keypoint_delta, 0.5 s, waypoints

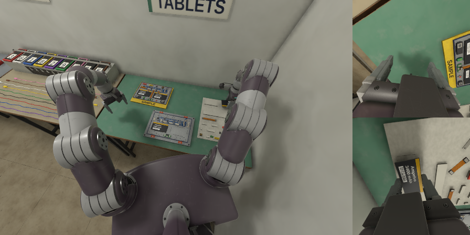R 355 674 530, 0 100 1, -13 1 -99, 55. L -363 634 471, 0 100 1, 75 -1 67, 94. Base. Camera 721, 0 85 52, 100 0 0

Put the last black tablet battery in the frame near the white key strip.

R422492455454500481547499517 L500500500501501499499500501 B500500500
